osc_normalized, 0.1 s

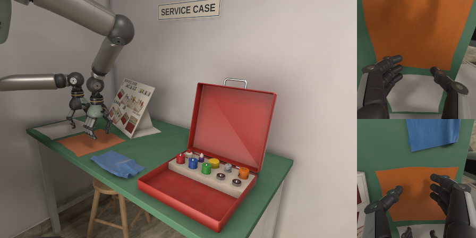R 415 -89 74, 0 0 -100, -100 2 0, 59, tips 0 -39 145, 23 38 146, 0 38 146, -23 38 147. L 417 95 76, 0 1 -100, -100 3 0, 60, tips 0 39 145, 23 -38 146, 0 -38 147, -23 -38 146. Base. Camera -116 -1007 481, 74 60 -31, 64 -77 2

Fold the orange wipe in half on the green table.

[-0.001, 0.005, 0.001, 0.000, 0.000, 0.000, 0.05, 0.000, 0.000, 0.000, 0.000, 0.000, 0.000, 0.000, 0.000, 0.000, 0.000, 0.000, 0.000, -0.001, 0.005, 0.000, 0.000, 0.000, 0.000, 0.04, 0.000, 0.000, 0.000, 0.000, 0.000, 0.000, 0.000, 0.000, 0.000, 0.000, 0.000, 0.000, 0.000, 0.000, 0.000]
